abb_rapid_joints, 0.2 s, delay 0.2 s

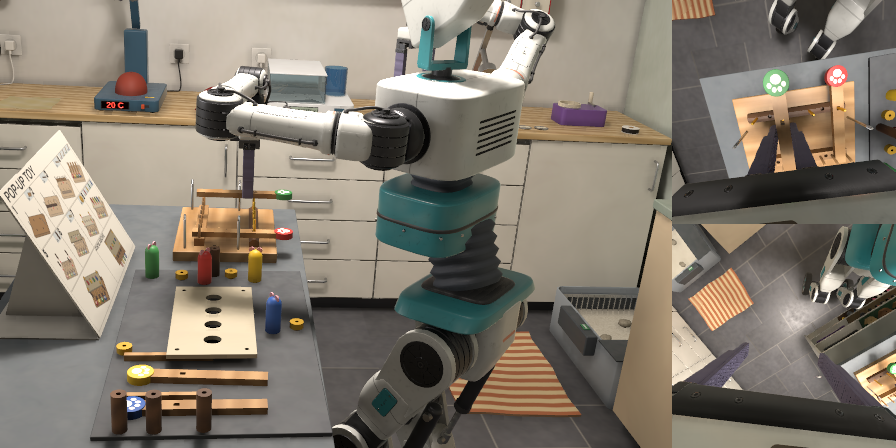R joints -9 118 35 107 -56 103 -148, 346 -372 312, 0 0 -100, 0 100 0, 128. L joints 93 29 -89 93 -87 93 -75, 480 117 111, -1 1 -100, -67 75 1, 23. Torso joints 337. Base. Camera -689 1448 693, 53 -77 -35, -81 -58 7
T_ROB_R: MoveAbsJ [-8.9,118.1,34.7,106.8,-55.6,102.8,-148.4], vmax, fine, tool0;
T_ROB_R: g_MoveTo 128.0;
T_ROB_L: MoveAbsJ [92.9,29.2,-89.1,92.7,-87.2,92.7,-74.6], vmax, fine, tool0;
T_ROB_L: g_MoveTo 23.0;
Set_torso [337.4];
Set_base [0.0,0.0,0.0];

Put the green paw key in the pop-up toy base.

T_ROB_L: MoveAbsJ [92.5,29.3,-89.1,93.1,-87.8,91.8,-74.6], vmax, fine, tool0;
T_ROB_L: g_MoveTo 0.0;
